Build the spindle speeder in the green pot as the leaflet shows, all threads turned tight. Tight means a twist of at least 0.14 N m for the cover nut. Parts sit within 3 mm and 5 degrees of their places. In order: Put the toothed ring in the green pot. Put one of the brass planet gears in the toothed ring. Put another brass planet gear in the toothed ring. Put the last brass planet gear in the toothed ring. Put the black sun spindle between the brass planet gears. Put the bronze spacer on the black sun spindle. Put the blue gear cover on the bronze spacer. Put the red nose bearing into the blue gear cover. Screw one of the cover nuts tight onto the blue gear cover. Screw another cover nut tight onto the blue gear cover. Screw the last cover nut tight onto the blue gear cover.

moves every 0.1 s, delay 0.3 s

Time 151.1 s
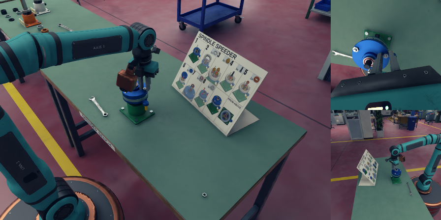C542 R480660462500600500593500464019

R499499499500430500500
R499499500500428499500
R500498500501427499500
R500498500501427500500
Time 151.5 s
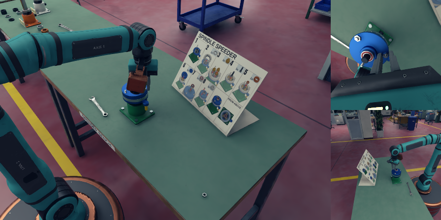C542 R480660461499600500598501519019

R500499499500426500500
R499499499500426500500
R499499499500426500500
R499499499501427500500
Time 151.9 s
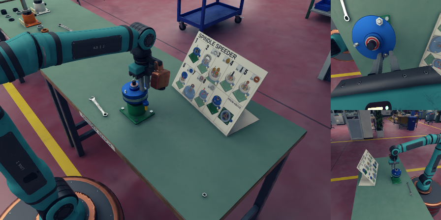C542 R480660462500600500553500585019

R499499499501427500500
R499499499501427500500
R499499499500427500500
R499499499500427500500
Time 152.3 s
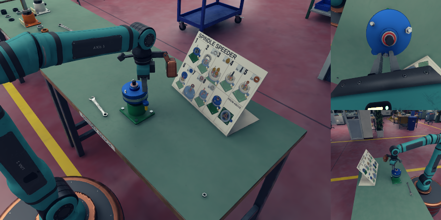C542 R480660462500600500473500596019

R500499500500426500500
R500499500501426500500
R500499499501426500500
R499499499501427500500
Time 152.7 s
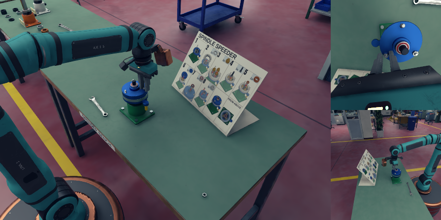C542 R480660462500600499406500535019

R499499499500427500500
R499499499500427500500
R500499499500427500500
R500499499500427501500
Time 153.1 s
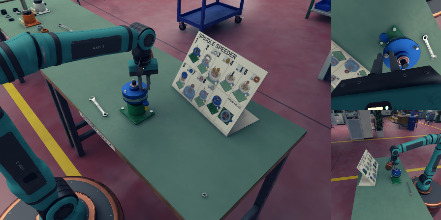C542 R480660461500600500407500464019

R499498500500426501500
R499499500500427500500
R499499500500443500500
R499499499500466500500
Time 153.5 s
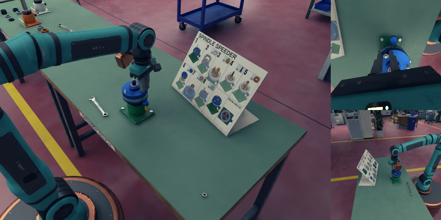C542 R480660462500600500473500404019

R500499499499485500500
hold
hold
hold
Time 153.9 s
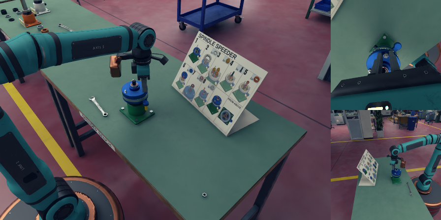C542 R480660461500600500513500401019

R499499499500500500489
hold
hold
hold
